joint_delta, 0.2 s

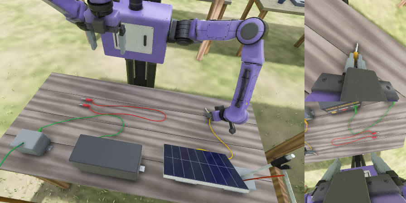R joints 142 25 81 99 98 119 -147, 357 -31 422, 0 0 -100, 0 -100 0, 94. L joints 140 51 -18 99 -14 -74 -149, 286 475 20, -49 -24 -84, -45 89 0, 12. Torso joints 740. Base. Camera 823 177 772, -60 -4 -80, -16 99 6

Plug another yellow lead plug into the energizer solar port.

R500501500501500500500500 L543483475519515482505488 B500500500
